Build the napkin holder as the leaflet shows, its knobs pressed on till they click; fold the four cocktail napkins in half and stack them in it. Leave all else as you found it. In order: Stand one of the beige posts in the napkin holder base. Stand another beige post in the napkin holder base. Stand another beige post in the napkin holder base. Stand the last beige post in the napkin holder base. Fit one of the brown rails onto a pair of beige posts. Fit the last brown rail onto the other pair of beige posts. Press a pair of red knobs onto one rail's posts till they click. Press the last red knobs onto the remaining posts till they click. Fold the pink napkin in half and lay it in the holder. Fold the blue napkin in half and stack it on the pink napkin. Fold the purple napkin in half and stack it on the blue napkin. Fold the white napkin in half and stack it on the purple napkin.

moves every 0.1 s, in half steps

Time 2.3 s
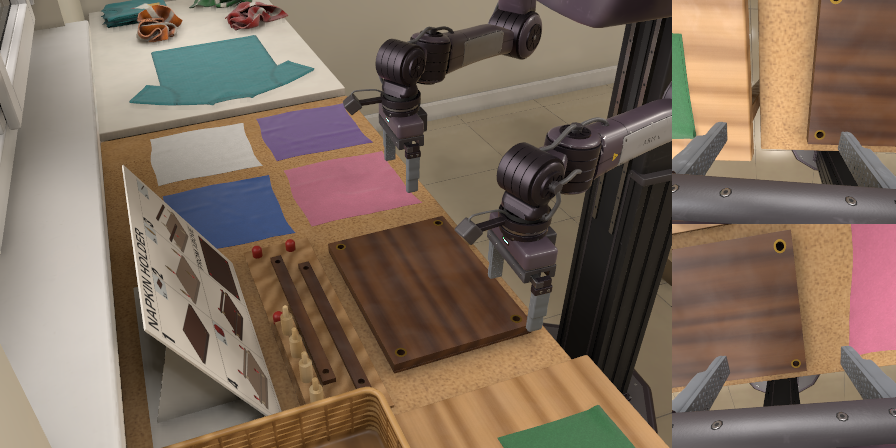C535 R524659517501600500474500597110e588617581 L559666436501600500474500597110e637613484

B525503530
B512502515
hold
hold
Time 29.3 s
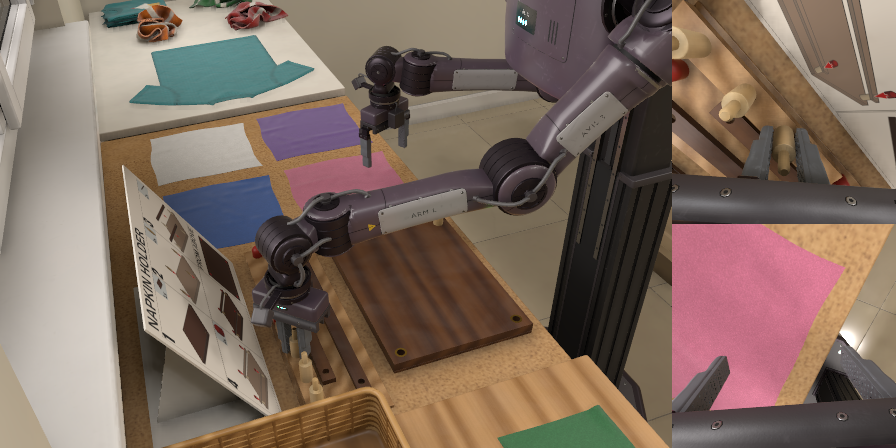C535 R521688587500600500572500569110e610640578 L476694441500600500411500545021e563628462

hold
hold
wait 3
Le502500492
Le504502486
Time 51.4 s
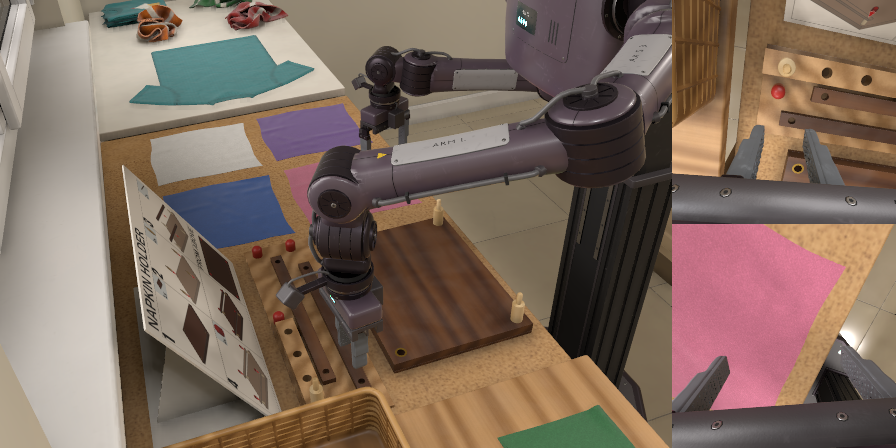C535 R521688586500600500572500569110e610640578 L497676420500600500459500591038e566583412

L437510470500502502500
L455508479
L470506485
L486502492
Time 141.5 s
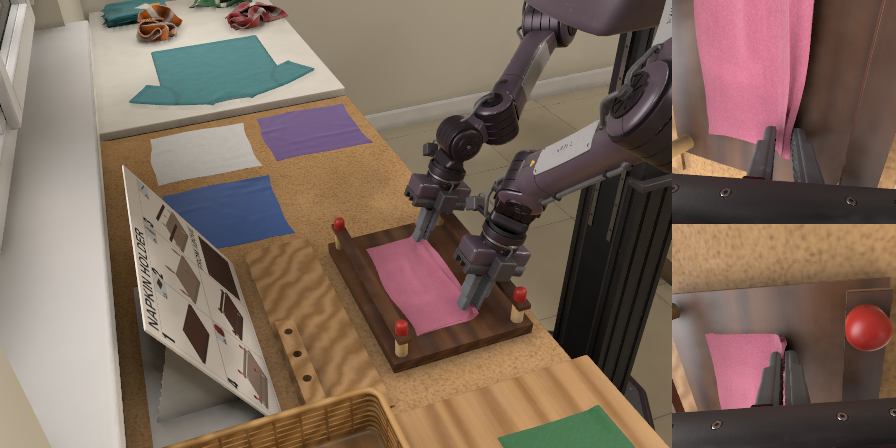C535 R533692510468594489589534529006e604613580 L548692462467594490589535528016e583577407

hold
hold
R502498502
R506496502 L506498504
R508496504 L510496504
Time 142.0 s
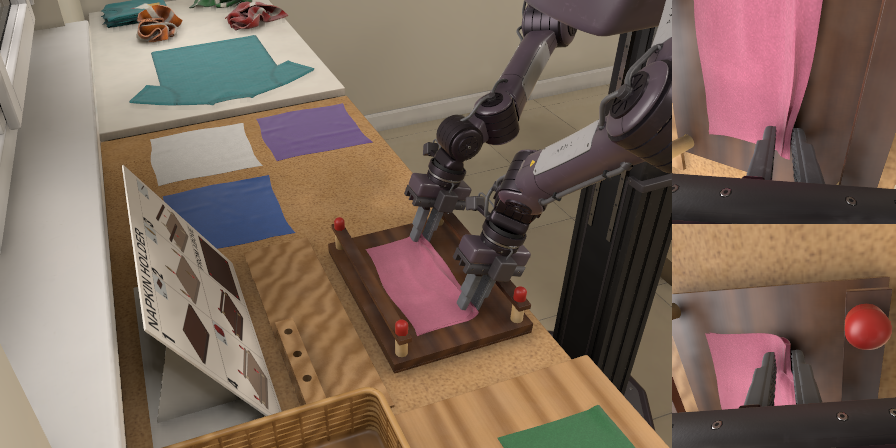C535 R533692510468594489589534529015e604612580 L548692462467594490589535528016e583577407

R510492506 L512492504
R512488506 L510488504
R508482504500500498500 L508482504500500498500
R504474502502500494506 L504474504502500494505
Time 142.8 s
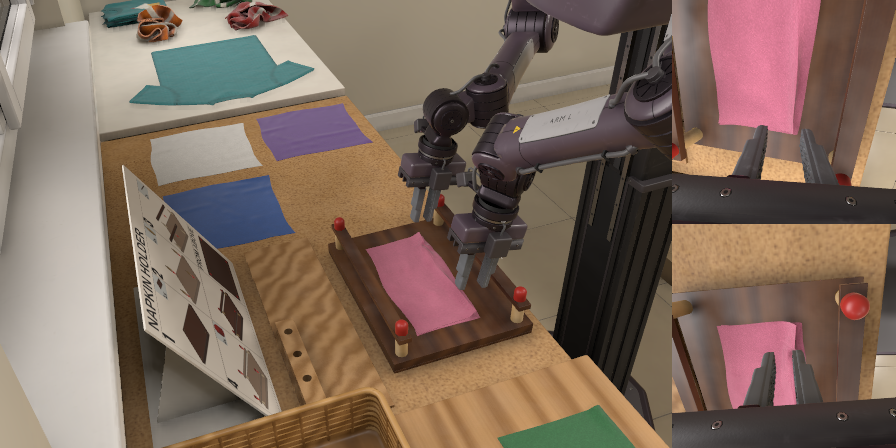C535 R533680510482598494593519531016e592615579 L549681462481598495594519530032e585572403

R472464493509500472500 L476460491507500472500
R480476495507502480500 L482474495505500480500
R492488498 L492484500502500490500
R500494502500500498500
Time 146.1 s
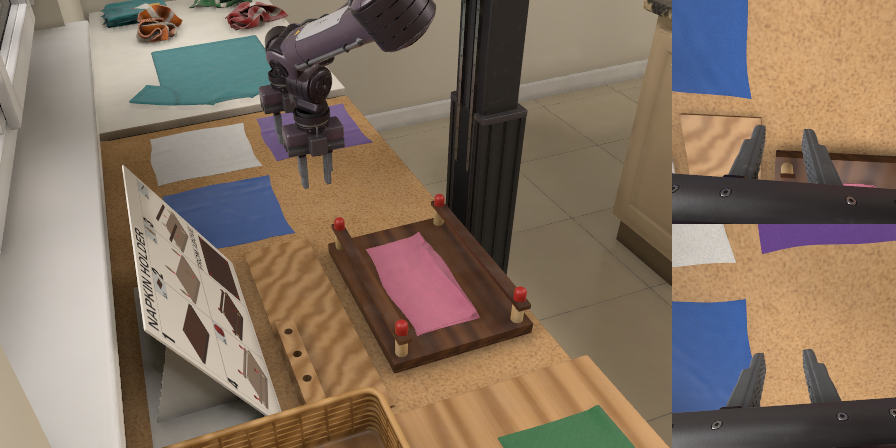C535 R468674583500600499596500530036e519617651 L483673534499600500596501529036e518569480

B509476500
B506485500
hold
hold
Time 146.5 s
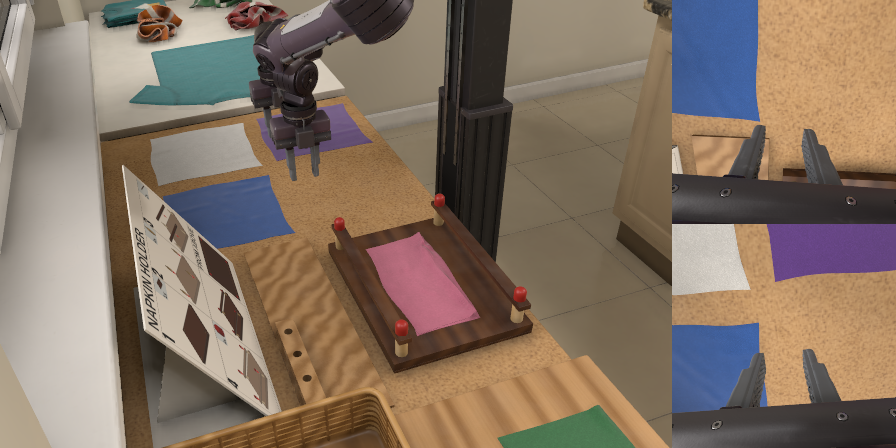C535 R462674591501600499596500530036e514617657 L477673543499600500596501529036e513569486

hold
hold
hold
hold
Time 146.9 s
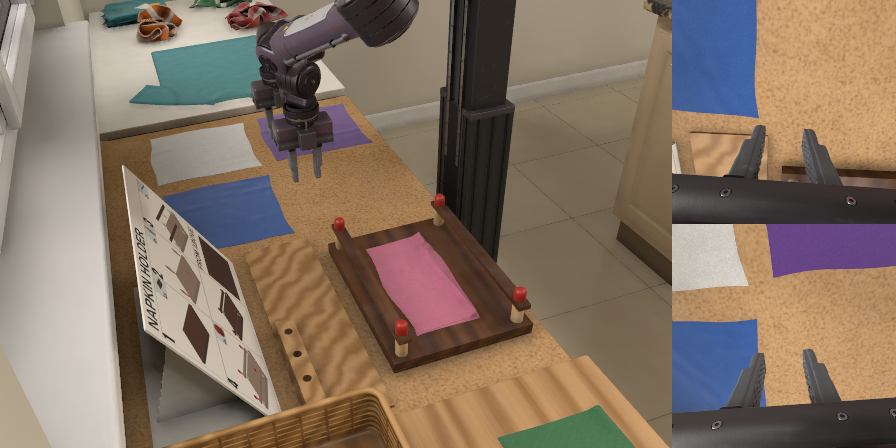C535 R463673590500600500596500530036e514617657 L478673541499600500596501529036e513569486

hold
hold
hold
R490500496 L488500496
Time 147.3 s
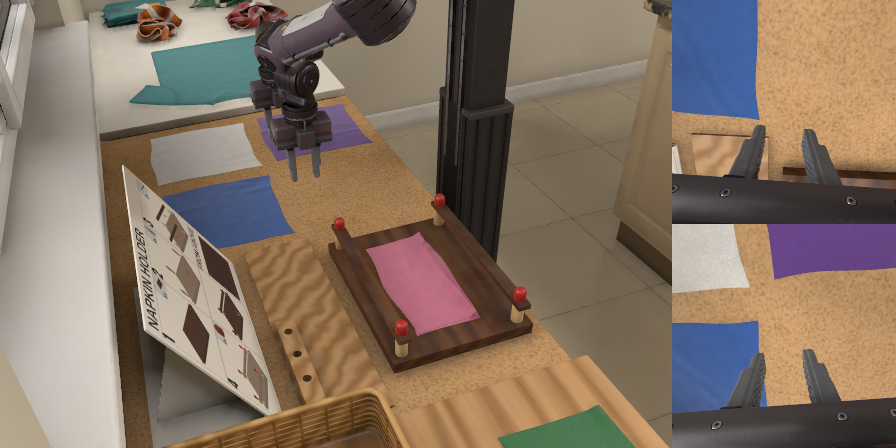C535 R462673590500600500596500530036e514617657 L478673542499600500596501529036e513569486

R472504493 L472504491
R454510487 L454510487
R442516482500500500497 L440516484500500500497
R433524480 L431524480500500500497
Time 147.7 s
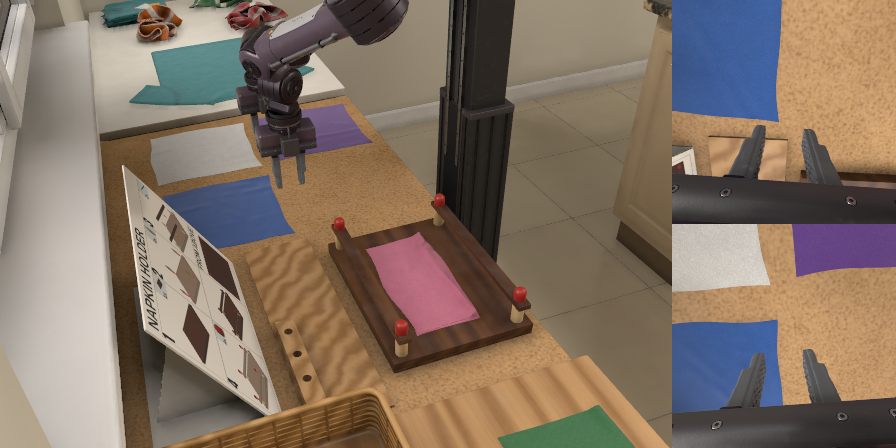C535 R453676587501600500596499530036e512617648 L468676538499600500596501529036e510569489

R433528480 L433528478
R460516487 L460516487
Re498500500 L490502498
hold
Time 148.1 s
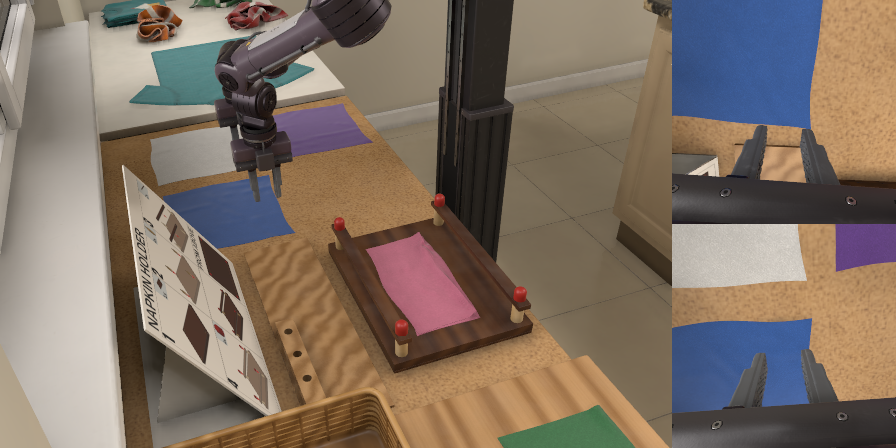C535 R443680584501600500596499530033e509616640 L458680535500600501596500529033e506571493

R504498504e504502512
R482512495e492498494 L482510495
R452530489 L452530485500498500500
R454528485 L452530487
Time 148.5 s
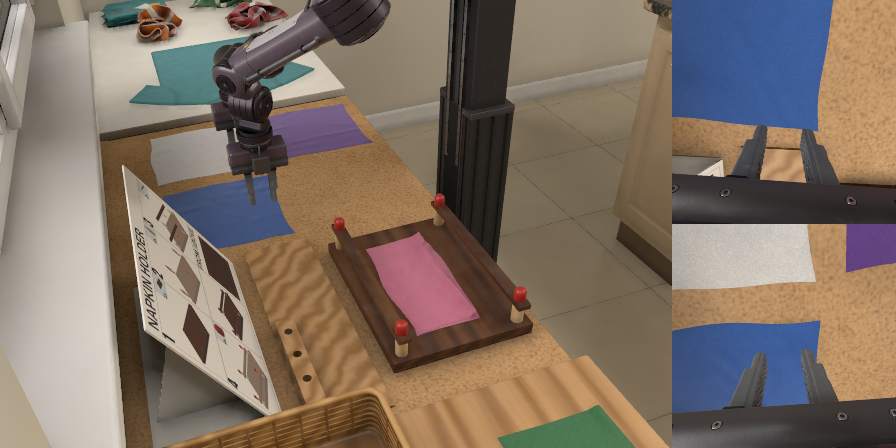C535 R439683583500600500596500530033e506615638 L454683534499600500596501529033e503572496

R480512491e484496492 L478512493
Re494502514
R506494506 L506494504
Re494502510
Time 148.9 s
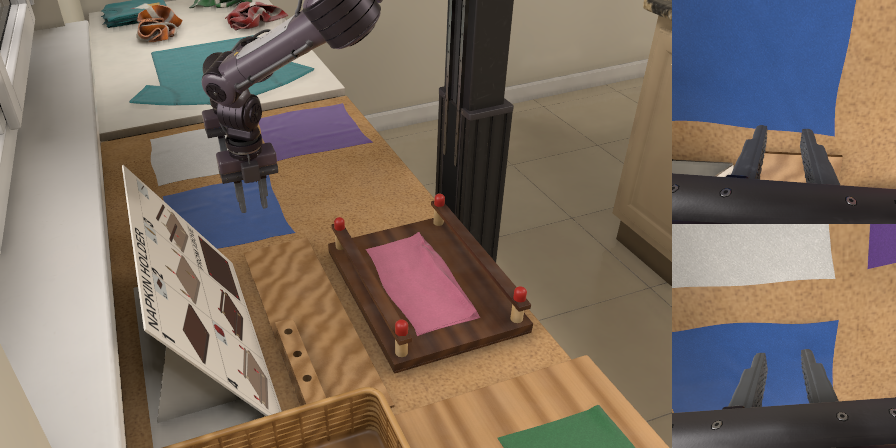C535 R436685581500600500596500530033e505615639 L451684533499600501596500530033e502573497

R496504500 L494504500
R470524493 L470524491
R450542485e447480464 L452542485
R452546485 L452548485
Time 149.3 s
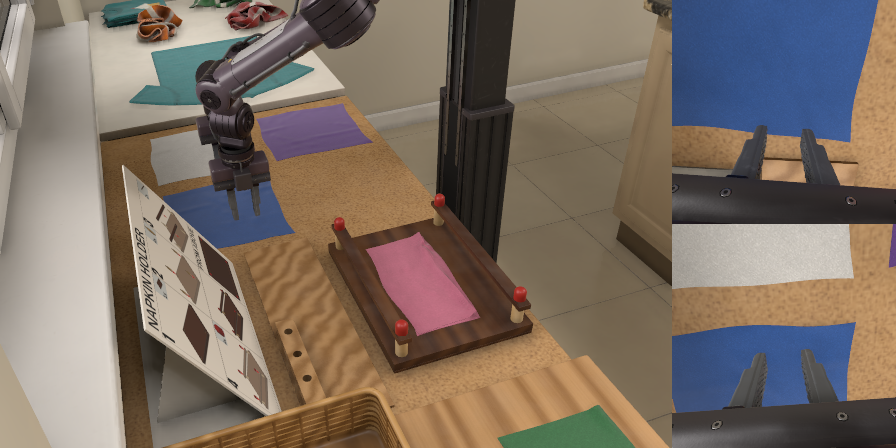C535 R430690580501600500596499530033e498613636 L445690531500600501596500530033e499576503

R464542489 L462544489
R478532493e457480479 L478534495
R488522498 L488522498
R494514502 L496514498
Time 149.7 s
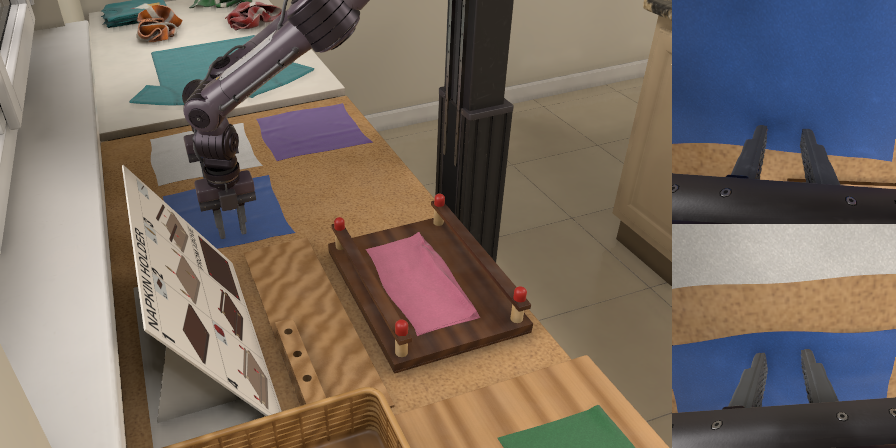C535 R424698578501600500596499530033e490609631 L438698529500600501596500529033e495581514

R500510500 L500510500
R500508502 L500508500
R500506502 L502506500
R502502502
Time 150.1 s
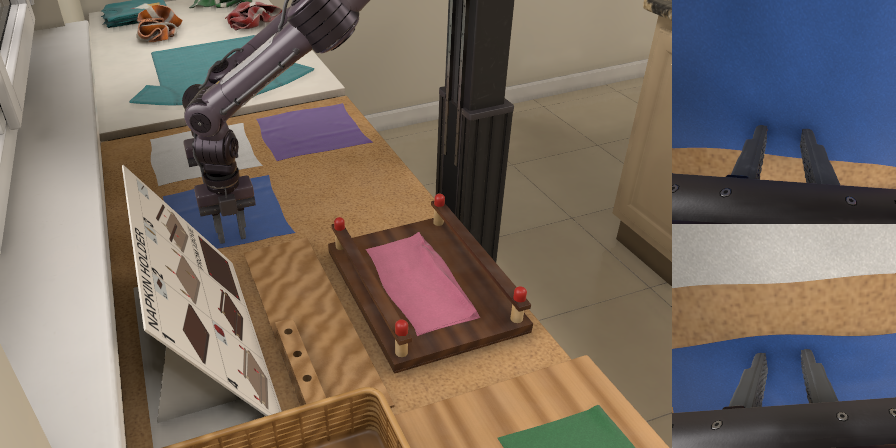C535 R424700577501600500596500530033e488608630 L438700528499600500596501530033e494582516

R502502502500498500497 L504500504500500500497
L504500502500500500496
L504500502500500500490
L502500502500500500505
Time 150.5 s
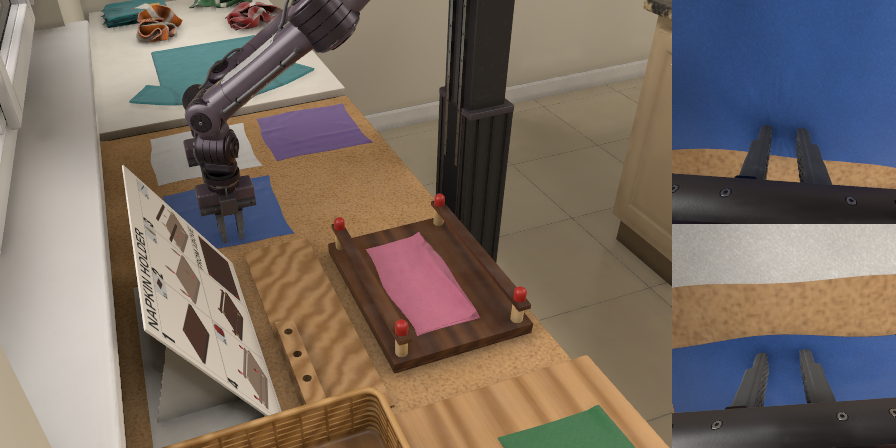C535 R423700577500600500595500530030e488608630 L438700529499600500596500529023e494582517

L502500502500500500509
hold
hold
hold
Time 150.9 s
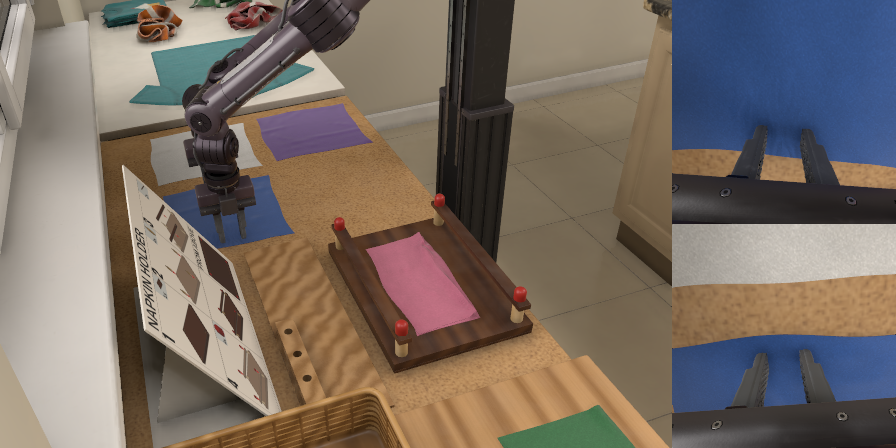C535 R423700577500600500595500530030e488608630 L438700529500600500596500529033e494582517

hold
R504502502500500500495 L502500500500500502493
hold
hold
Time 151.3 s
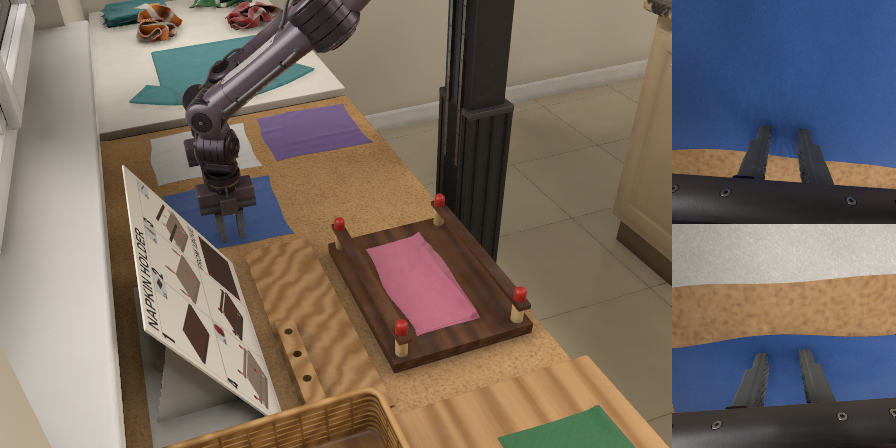C535 R424700577500600500595500530030e488608630 L438700529499600500596501529026e494582516

hold
hold
hold
R502502502500500500492 L502500500500500500492
hold
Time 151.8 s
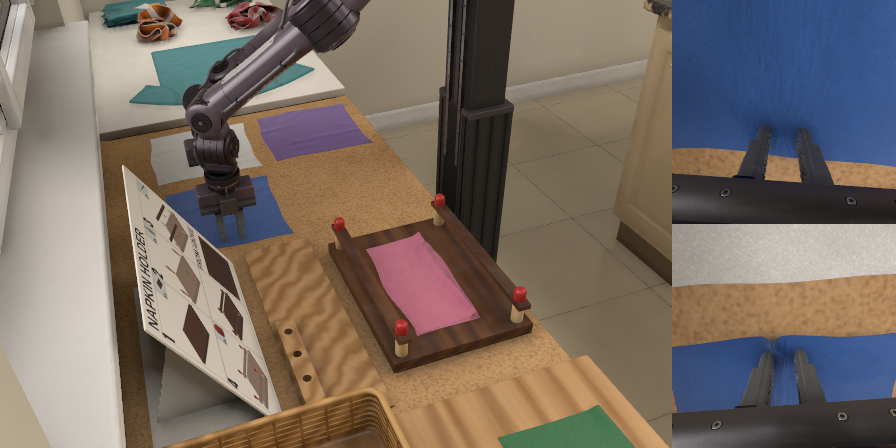C535 R424700577500600500595500530019e488608630 L438700529499600500596501529026e494582516

hold
L502500500500500500504
R502502502498500500492 L502500500500500500493
hold
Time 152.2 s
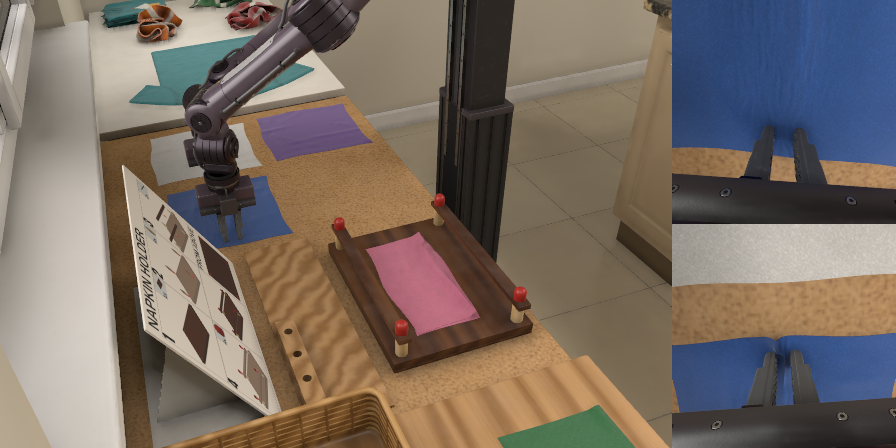C535 R423700577500600499595500530011e488608630 L438700529500600501596500529019e494582517

R504502504
hold
hold
R502502504500500500494 L502500500500500500494
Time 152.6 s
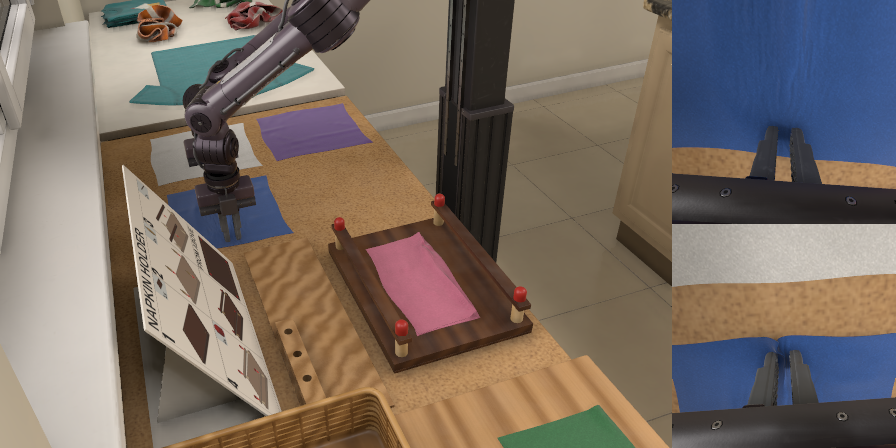C535 R424700577500600499595500530011e488608630 L438700529499600501596500529012e494582517

R502502504500500500494 L502500500500500500494
L502500502500500502495
hold
hold
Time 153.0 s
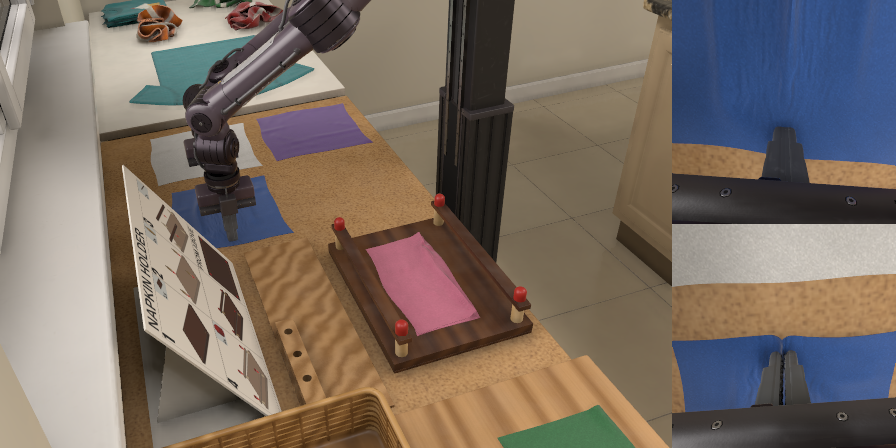C535 R424700577500600499595500530002e488608630 L438700528499600501596501529000e494582516

hold
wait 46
L504494502
L504486502
L502484500
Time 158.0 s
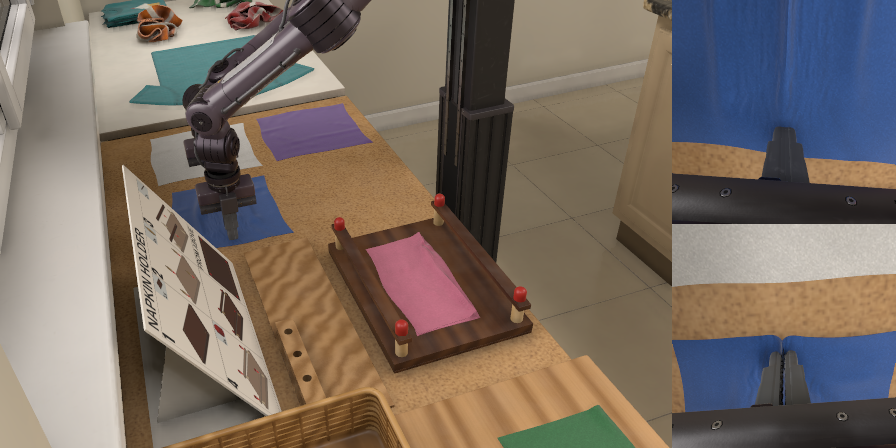C535 R423700577500600499595500530002e488608630 L438700529499600501596501529000e495581515

L502488500500500500540
L502492502500500500540
L502496502500500500540
L502498502500500500540
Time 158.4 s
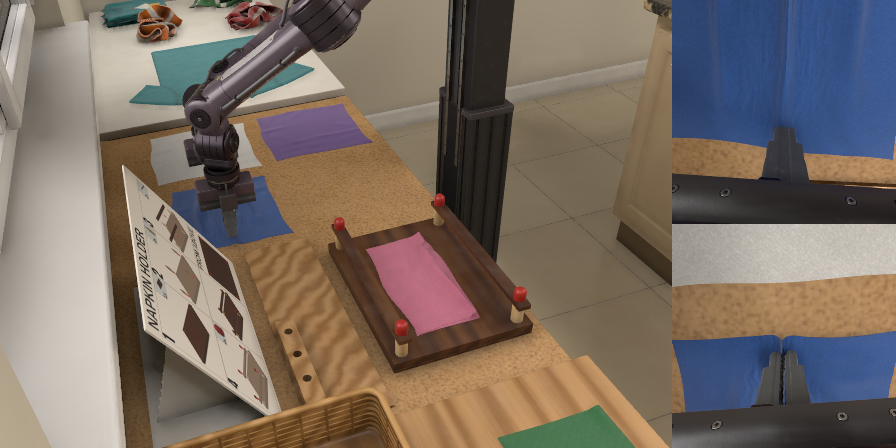C535 R423700577500600499595500530002e488608630 L438698529499600501596501529000e495581513

L502498502500500500540
L502498502500500500538
hold
hold
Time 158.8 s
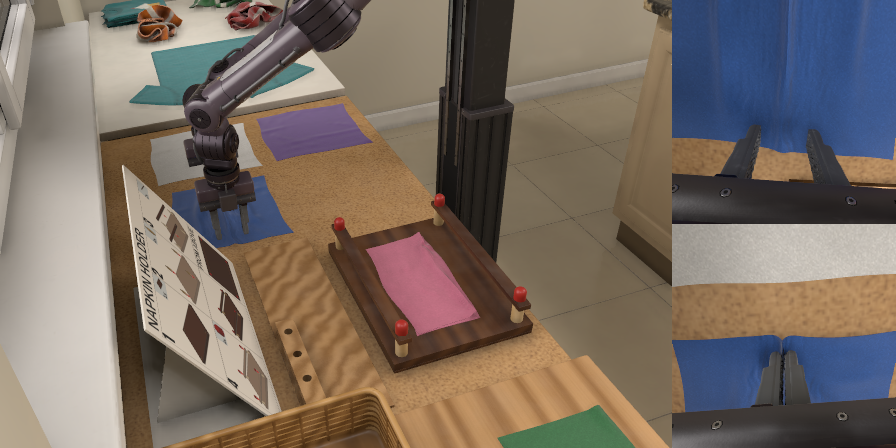C535 R423700577500600499595500530002e488608630 L438698529499600501596501529047e495581513

L502500500
L502504500
L502508502
L502510504
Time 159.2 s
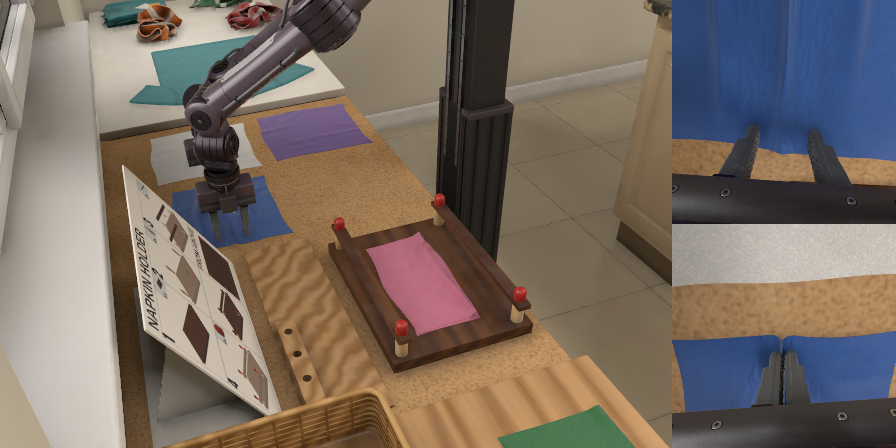C535 R423700577500600499595500530002e488608630 L438699528499600501596501529047e495581515

L502508502
L502504500
L502502500
hold
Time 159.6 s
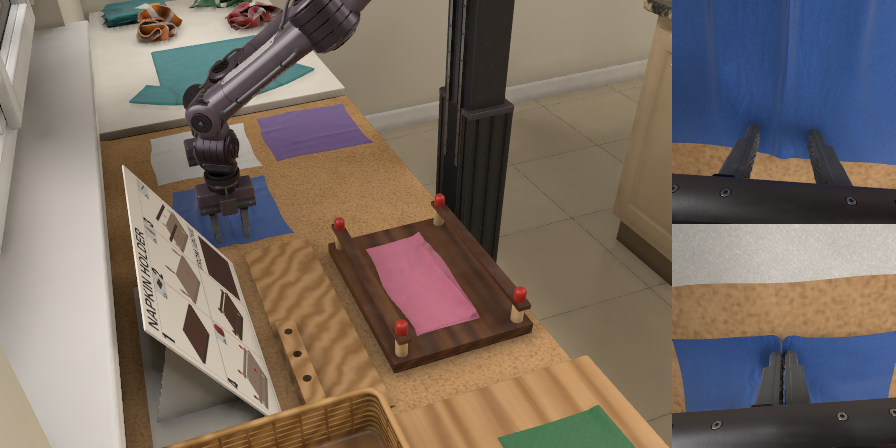C535 R424700577500600499595500530002e488608630 L438700529499600501596501529047e494582516

hold
hold
L504500500498500500493
hold
hold
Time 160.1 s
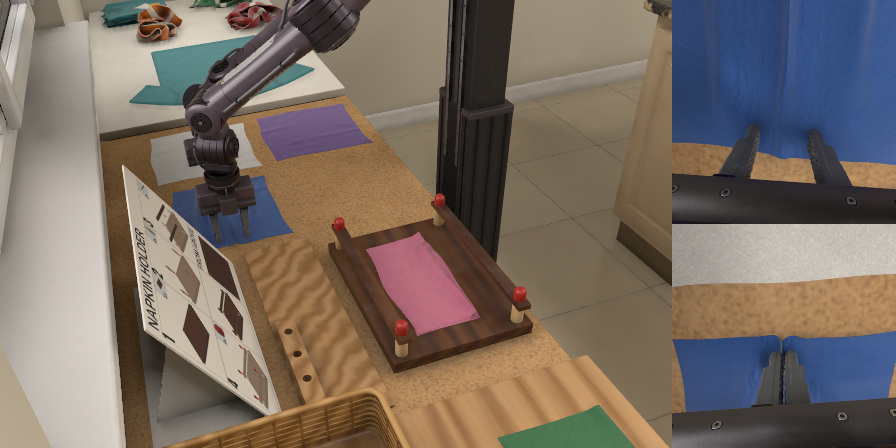C535 R423700577500600499595500530002e488608630 L438700529499600500596501529047e494582516

L502500500500500500504
hold
hold
L502500502500500502495
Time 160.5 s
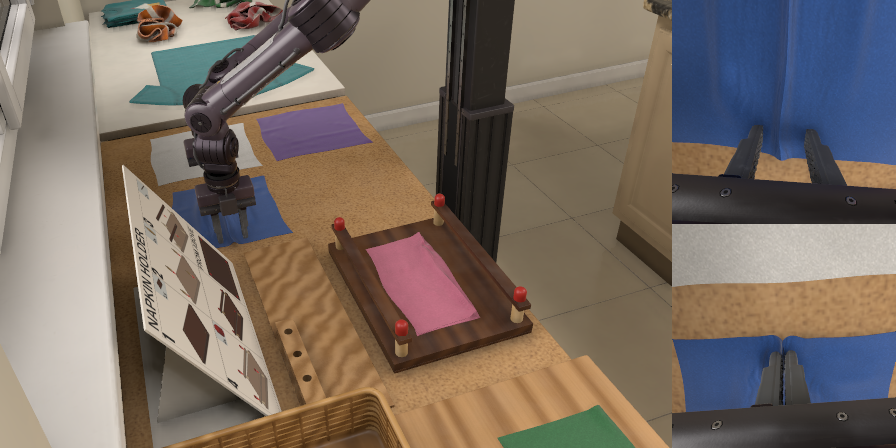C535 R424700577500600499595500530002e488608630 L438700529500600500596500529041e494582517

hold
hold
hold
L502500502500500500495
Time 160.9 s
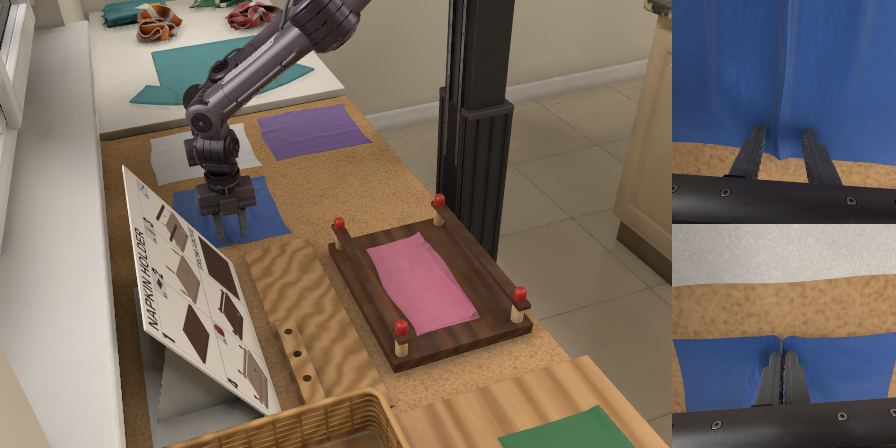C535 R424700577500600499595500530002e488608630 L438700529499600500596501529036e494582516

hold
hold
L502500502500500500494
hold
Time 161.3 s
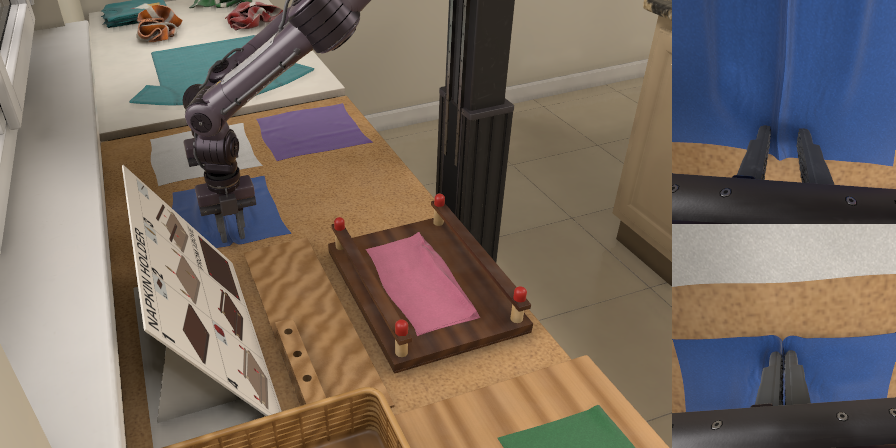C535 R424700577500600499595500530002e488608630 L438700529499600500596500529026e494582517

hold
L502500502500500502495
hold
hold
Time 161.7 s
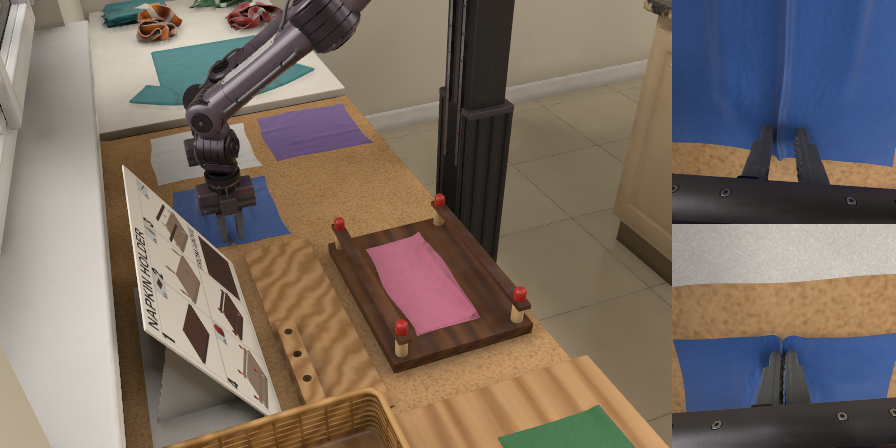C535 R424700577500600499595500530002e488608630 L438700529499600500596501529021e494582516

L502500500500500500494
hold
hold
L502500502500500500496
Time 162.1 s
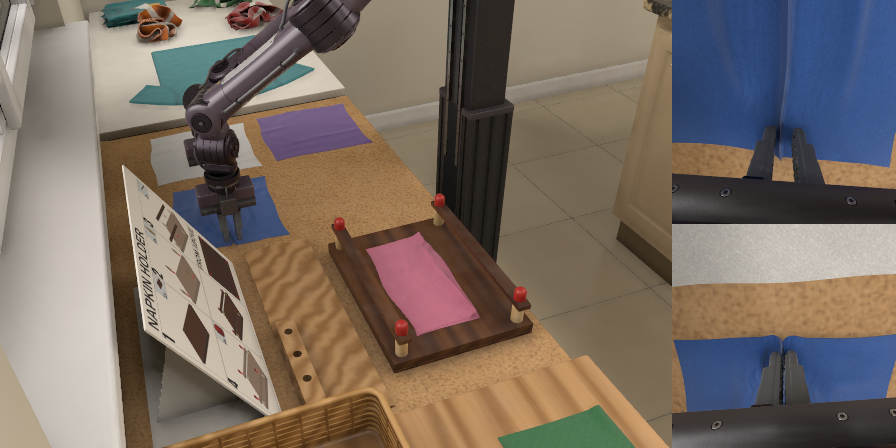C535 R423700577500600499595500530002e488608630 L438700529499600500596501529016e494582516

hold
hold
L502500502500500500494
L502500502500500500494
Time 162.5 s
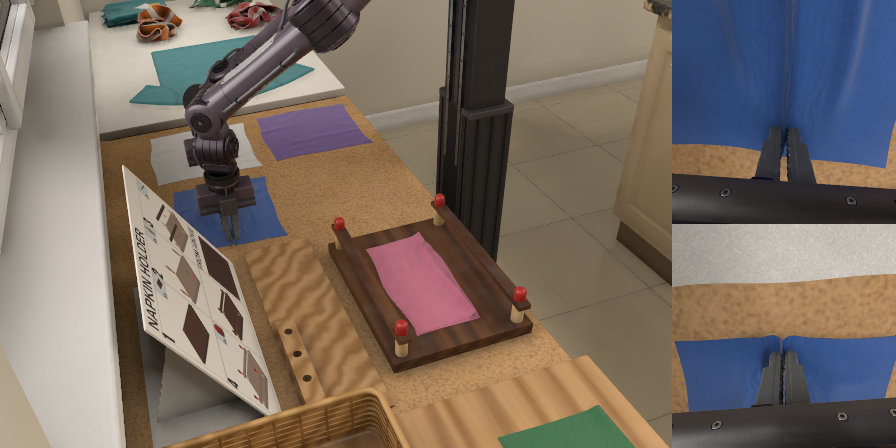C535 R423700577500600499595500530002e488608630 L438700528499600500596501529003e494582517

L504500502500500500495
hold
hold
hold
